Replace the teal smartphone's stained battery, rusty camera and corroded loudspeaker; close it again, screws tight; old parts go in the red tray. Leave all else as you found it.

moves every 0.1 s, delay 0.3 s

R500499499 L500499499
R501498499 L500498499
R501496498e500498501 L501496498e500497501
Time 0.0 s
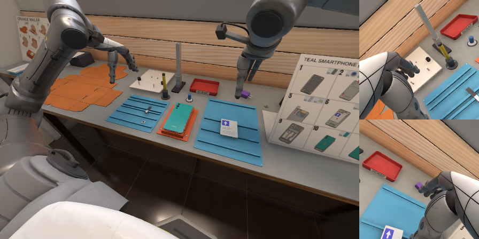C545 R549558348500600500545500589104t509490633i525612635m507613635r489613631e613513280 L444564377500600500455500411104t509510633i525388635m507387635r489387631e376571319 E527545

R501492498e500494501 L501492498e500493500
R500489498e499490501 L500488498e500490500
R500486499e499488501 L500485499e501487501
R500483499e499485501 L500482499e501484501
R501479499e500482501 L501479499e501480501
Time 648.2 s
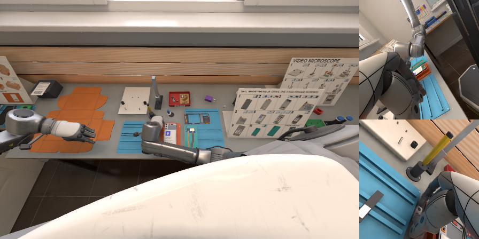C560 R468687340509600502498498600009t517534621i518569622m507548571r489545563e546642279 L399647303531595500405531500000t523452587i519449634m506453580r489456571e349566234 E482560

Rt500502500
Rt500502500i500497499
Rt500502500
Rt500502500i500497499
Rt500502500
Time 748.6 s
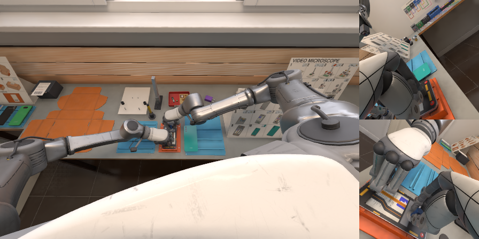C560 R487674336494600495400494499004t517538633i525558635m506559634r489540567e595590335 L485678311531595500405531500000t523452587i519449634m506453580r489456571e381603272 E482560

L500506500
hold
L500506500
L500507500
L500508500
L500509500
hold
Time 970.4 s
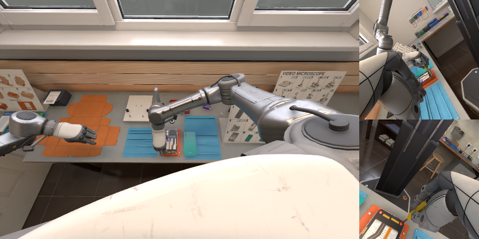C560 R479683307502600495491496401004t517542633i526562635m507563634r489536573e557600339 L399651303530595500405530500000t523452587i519450634m506453580r489456571e350569233 E482560

R502501499501548501500
R502501498501548501500
R502502498501551501500
R502502498502553500500
R501502498502554499500
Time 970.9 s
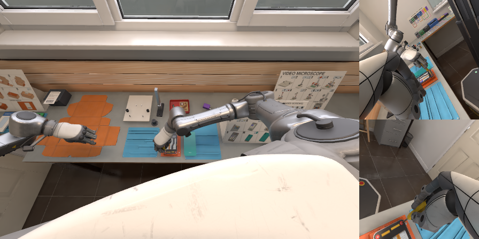C560 R479683307499600496416497446004t517542633i526562635m507563634r489536573e584611325 L398651303530595500405530500000t523452587i519450634m506453580r489456571e349569233 E482560

R501502498502555499500
R502502499501555499500
R502502499501549499500
R502502499502538499500
R502502498502525498500
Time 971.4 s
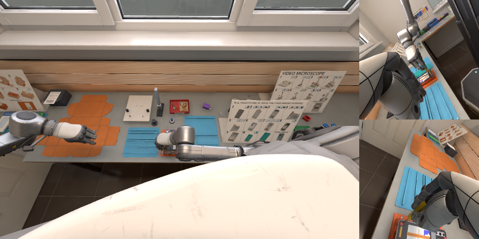C560 R479683307497600499411498545004t517542633i526562635m507563634r489536573e584641267 L398651303530595500405530500000t523452587i519450634m506453580r489456571e349569234 E482560

R502502499501512499500
hold
hold
hold
R501498499e501500505
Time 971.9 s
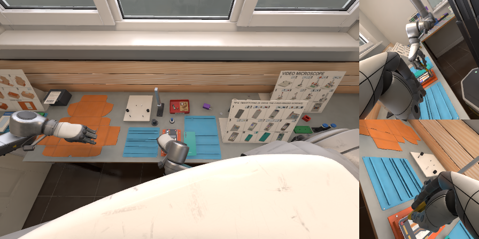C560 R479683307498600501442498582004t517542633i526562635m507563634r489536573e573644247 L398651303530595500405530500000t523452587i519450634m506453580r489456571e350569234 E482560

R502497499500499499500e504500511
R502495499500492500500e511499520
R502494499499483500500e519497531
R502494500499469500500e531491553
R501496500499456501500e539481578
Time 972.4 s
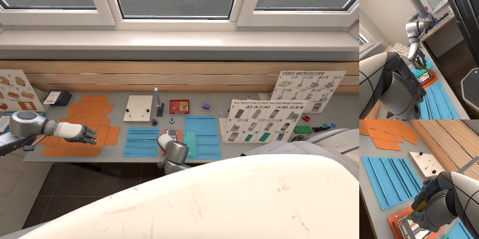C560 R479682307498600501442498581004t517542633i526562635m507563635r489536573e574644249 L398651303530595500405530500000t523452587i519450634m506453580r489456571e350569234 E482560

R502498501499448501500e538469597
R502499500498446501500
R502498500498445501500
R502498500498445501500
R502498500497445501500
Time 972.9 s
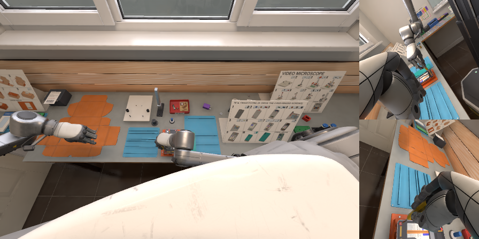C560 R479681307499600500406499534004t517542633i526562635m507563635r489536573e589637280 L398651303530595500405530500000t523452587i519450634m506453580r489456571e349569234 E482560

R502497500497445500500e458438583
R502497501498445500500
R501497500498444500500e439462545
R500497499498444499500
R500497498498444499500
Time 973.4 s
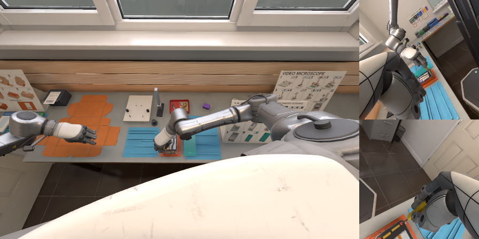C560 R480681306500600498426499432004t517542633i526562635m507562635r489536573e577603334 L398651303530595500405530500000t523452587i519450634m506453580r489456571e349569233 E482560

R501497498499445499500
R501498498499445499500
R501499498499444499500
R500498499500444499500e441487496
R501498499501444499500
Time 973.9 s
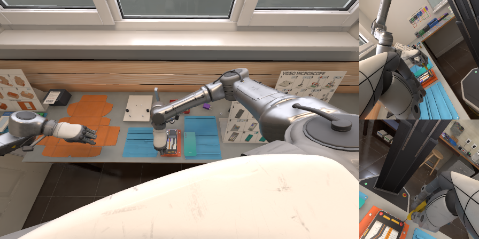C560 R480680306502600499516498401004t517542633i526562635m507562635r489536573e547594342 L398651302530595500405530500000t523452587i519450634m506453580r489456571e350568233 E482560

R501499498501445499500
R501499497501447499500
R501498498501450499500
R501499499501462499500
R501499499500475500500
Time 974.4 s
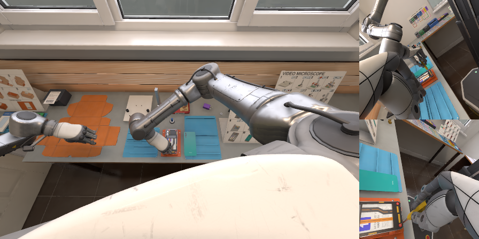C560 R481681306503600501592498460004t517542633i526562635m507562635r489536573e523589339 L399651303530595500405530500000t523452587i519450634m506453580r489456571e350568233 E482560

R502499499500487500500
R501499499
hold
hold
R499499500500500498500
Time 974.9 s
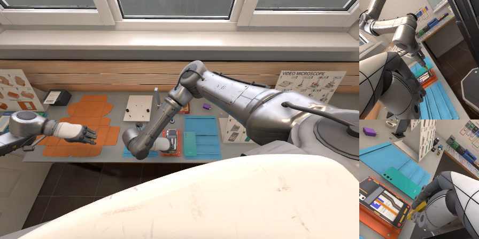C560 R481680306502600502600498508004t517542633i526562635m507562635r489536573e517586338 L399651303530595500405530500000t523452587i519450634m506453580r489456571e350569233 E482560

R498499501500500497500
R498501501
R500502500500500499500
R501503500
R502503499
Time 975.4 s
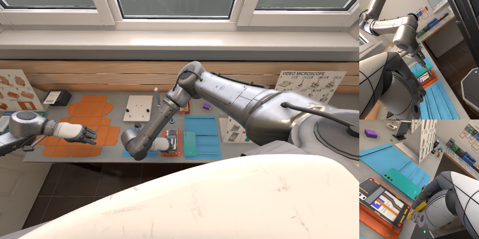C560 R480680307505600502599495509004t517542633i526562635m507562635r489536573e514587337 L399651303530595500405530500000t523452587i519450634m506453580r489456571e350569233 E482560

hold
hold
hold
hold
R500500500
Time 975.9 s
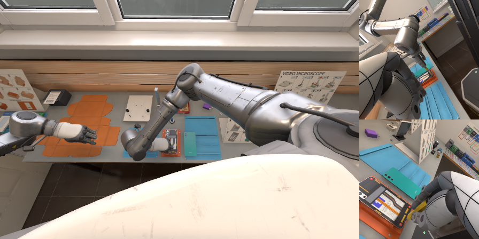C560 R480682307506600502599494509004t517542633i526562635m507562635r489536573e514588336 L399651303530595500405530500000t523452587i519450634m506453580r489456571e350569233 E482560

R500501500
R501503500
R501503499
R501503499
R501502499500506500500
R501501500500516501500
R502501500500530501500
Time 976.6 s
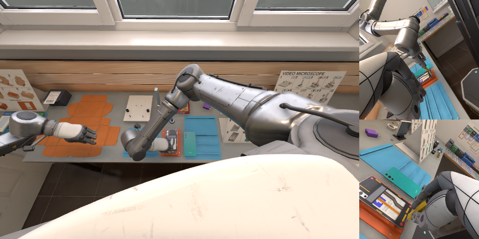C560 R479683307506600502599494509004t517542633i526562635m507562634r489536573e514588336 L399651303530595500405530500000t523452587i519450634m506453580r489456571e350569233 E482560

R502501500500543500500
R502501500499551500500
R502501500499554501500
R502501500500554501500
R502501500500554500500
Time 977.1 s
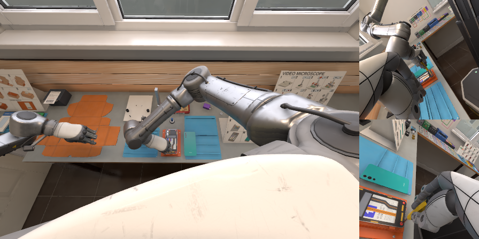C560 R479683307506600499588494452004t517542633i526562635m507562634r489536573e524592338 L399651303530595500405530500000t523452587i519450634m506453580r489456571e350569233 E482560

R502501500500555500500
R502501500500555501500
R503501500500554502500
R503502500501554502500
R502501499501553501500
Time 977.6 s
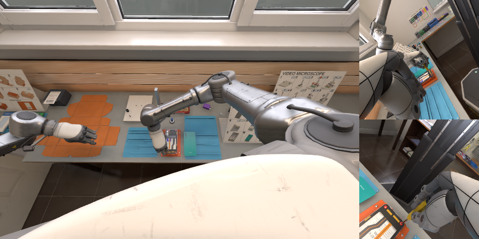C560 R479683307503600496510495401004t517542633i526562635m507562634r489536573e550598340 L399651303530595500405530500000t523452587i519450634m506453580r489456571e350569233 E482560

R502501499501552501500
R502502498501550501500
R502501498501548501500
R502501498501548501500
R502502498501551501500
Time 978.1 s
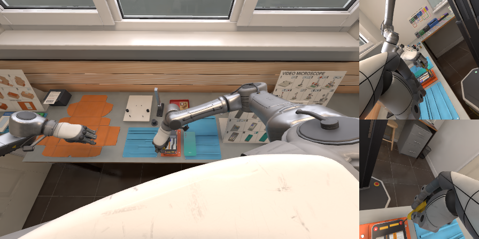C560 R479683307499600497426497433004t517542633i526562635m507562634r489536573e579607330 L398651303530595500405530500000t523452587i519450634m506453580r489456571e349569233 E482560

R502502498501553500500
R502502498502554499500
R501501499502555499500
R501501499502555499500
R502502499502549499500
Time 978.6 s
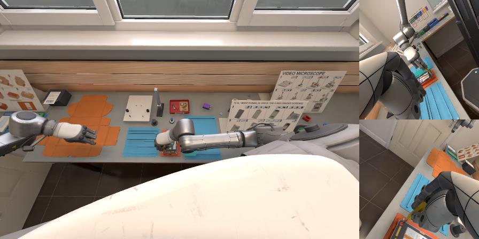C560 R479683307498600498402498517004t517542633i526562635m507562634r489536573e590633289 L398651303530595500405530500000t523452587i519450634m506453580r489456571e349569233 E482560

R502502498501539499500
R502502499501525499500
R502502499501511499500
R502502499501503499500
hold
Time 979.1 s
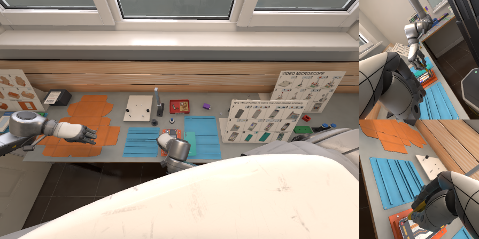C560 R479683308498600500440499580004t517542633i526562635m507563634r489536573e574644250 L398651303530595500405530500000t523452587i519450634m506453580r489456571e350569234 E482560

hold
R501498499e501500505
R501497499500499500500e504500511
R501495499500492500500e511499520
R502494499500483500500
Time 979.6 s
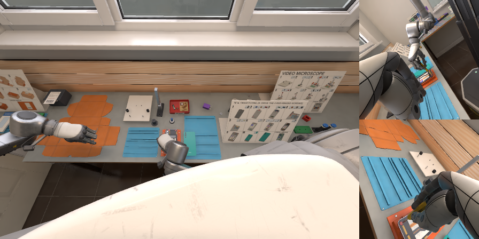C560 R479683307498600501443498582004t517542633i526562635m507563635r489536573e573644248 L398651303530595500405530500000t523452587i519450634m506453580r489456571e350569234 E482560

R502494500500469500500
R502497500499456501500
R502498500498448501500
R502498501498446501500
R501498500498445501500
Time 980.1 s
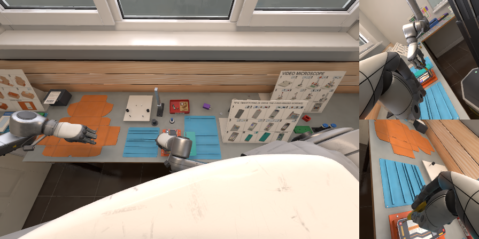C560 R479681307499600501414499551004t517542633i526562635m507562635r489536573e585641269 L398651303530595500405530500000t523452587i519450634m506453580r489456571e350569234 E482560

R501498500498445501500
R502497500498445501500
R502497500497445500500
R502498501497445500500e446445566
R501497500498444500500
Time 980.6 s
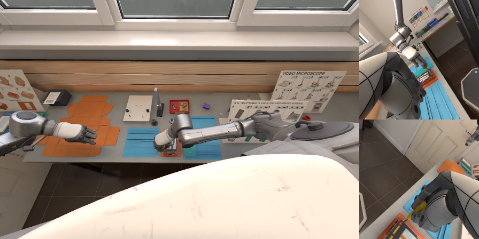C560 R479681306499600499406499466004t517542633i526562635m507562634r489536573e590621310 L398651303530595500405530500000t523452587i519450634m506453580r489456571e349569233 E482560

R501497498498444500500
R501497498499444499500
R501497498499444499500
R500498498499445499500
R500498498499445499500
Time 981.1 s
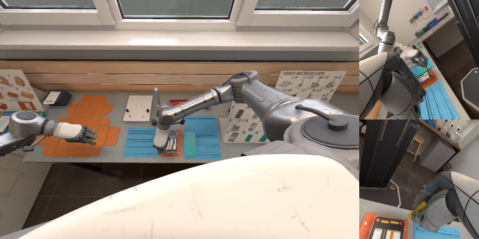C560 R480681306501600498477499403004t517542633i526562635m507562634r489536573e564597340 L398651302530595500405530500000t523452587i519450634m506453580r489456571e350568233 E482560

R501499498500444498500
R501499498501444499500
R501499498501445499500e451488492
R501498498501447499500
R501498499501450499500
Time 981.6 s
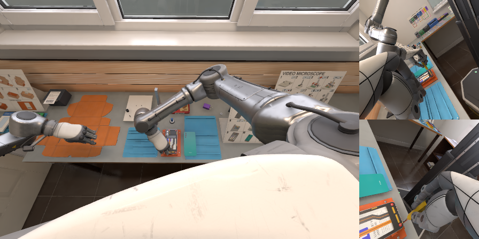C560 R480681306502600500576498435004t517542633i526562635m507562634r489536573e531591341 L399651302530595500405530500000t523452587i519450634m506453580r489456571e350568233 E482560

R501499499500462500500
R502499498500475500500
R502499498501487500500
hold
hold
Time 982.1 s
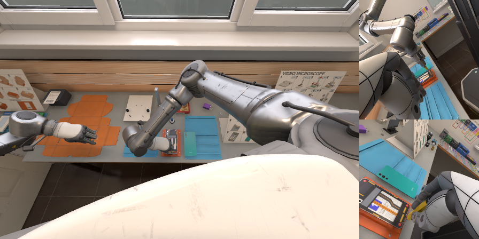C560 R481680306502600502600498505004t517542633i526562635m507562635r489536573e517586338 L399651303530595500405530500000t523452587i519450634m506453580r489456571e350568233 E482560

R499499500500500498500
R497499501499500496500
R497501501
R500503500500500499500
R502503500
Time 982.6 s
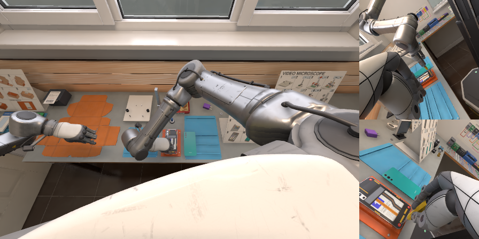C560 R480680307505600502599495509004t517542633i526562635m507562635r489536573e514586337 L399651303530595500405530500000t523452587i519450634m506453580r489456571e350568233 E482560

R502502500
hold
R501500499
hold
hold
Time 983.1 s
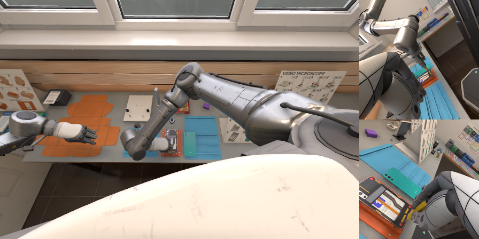C560 R480682307506600502599494509004t517542633i526562635m507562635r489536573e514587336 L399651303530595500405530500000t523452587i519450634m506453580r489456571e350568233 E482560

hold
R501500500
R501501500
R502502499
R502503499
R501503499
R501502499500502500500
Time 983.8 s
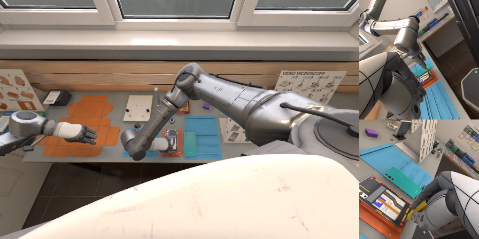C560 R479682307506600502599494509004t517542633i526562635m507562635r489536573e513587336 L399651303530595500405530500000t523452587i519450634m506453580r489456571e350568233 E482560

R501501500500511500500
R501501500500523500500
R501501500500537500500
R502501500500548501500
R502501501500553501500
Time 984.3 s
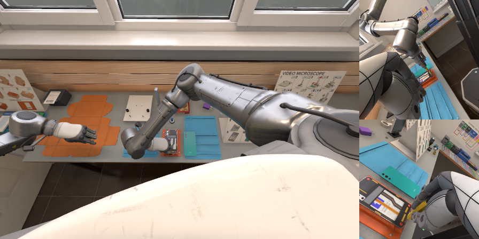C560 R480682307506600501600494493004t517542633i526562635m507562634r489536573e516588337 L399651303530595500405530500000t523452587i519450634m506453580r489456571e350568233 E482560

R502501500499554500500
R502501500499555500500
R502501500500555501500
R503502500500554501500
R503502500500554501500
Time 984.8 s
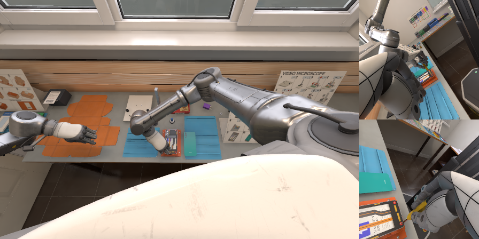C560 R479682307506600497563494422004t517542633i526562635m507562634r489536573e530593339 L399651303530595500405530500000t523452587i519450634m506453580r489456571e350568233 E482560

R503501500501555501500
R503501500501554501500
R502502499501552501500
R502502499501550501500
R502501498501548501500
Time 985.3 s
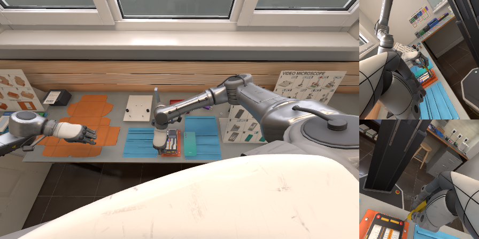C560 R479682307501600496462496408004t517542633i526562635m507563634r489536573e566601338 L398651303530595500405530500000t523452587i519450634m506453580r489456571e349568233 E482560

R502501498501547501500
R502502498501549501500
R502502498502552501500
R502502498502554500500
R501501498502555499500
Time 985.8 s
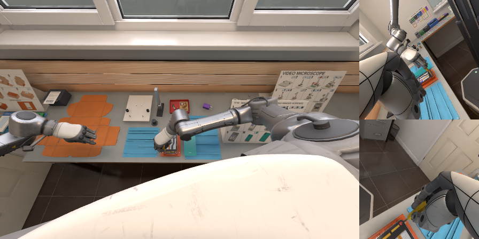C560 R479682307498600497408497461004t517542633i526562635m507562634r489536573e586613323 L398651303530595500405530500000t523452587i519450634m506453580r489456571e349568233 E482560

R501501499502555499500
R502502499502553499500
R502502499501544499500
R502502499501533498500
R502502499501518499500
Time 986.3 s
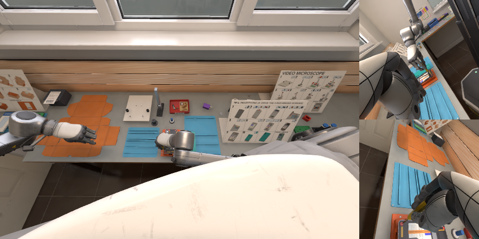C560 R479683307497600499420498561004t517542633i526562635m507562634r489536573e583642263 L398651303530595500405530500000t523452587i519450634m506453580r489456571e349569234 E482560

R502502499501507499500
hold
hold
hold
R501499499500500500500
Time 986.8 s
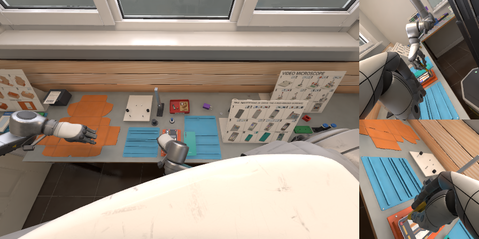C560 R479683307498600501443498582004t517542633i526562635m507563634r489536573e573644248 L398651303530595500405530500000t523452587i519450634m506453580r489456571e350569234 E482560

R502497499500499500500
R502495499500492500500
R502493499500483500500
R501494500500469500500
R501497500499456501500e540483579
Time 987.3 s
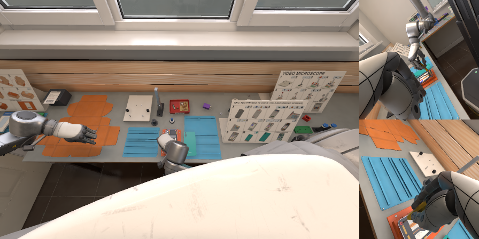C560 R479682307499600501439498579004t517542633i526562635m507562635r489536573e574644250 L398651303530595500405530500000t523452587i519450634m506453580r489456571e350569234 E482560

R502498500499448501500
R502498501498446501500
R502498500498445501500
R502498500498444501500
R502498500498445501500
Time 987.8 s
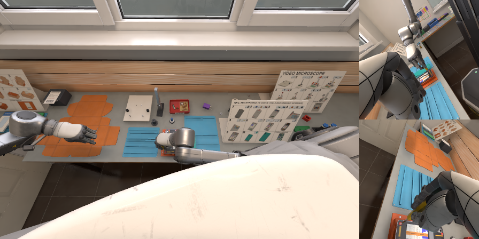C560 R479681307499600501403499525004t517542633i526562635m507562635r489536573e588638278 L398651303530595500405530500000t523452587i519450634m506453580r489456571e349569234 E482560

R502498501497445500500e460439583
R502498501497445500500
R501497500498445500500
R501497499498445499500
R500497498498444499500
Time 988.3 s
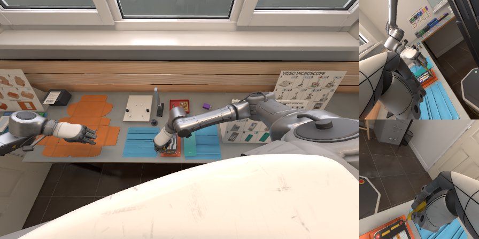C560 R480681306500600498434498425004t517542633i526562635m507562634r489536573e577605332 L398651303530595500405530500000t523452587i519450634m506453580r489456571e349568233 E482560

R500497498499444499500
R501498498500444499500
R501499498500444499500
R501499498500444499500
R501498499500445499500
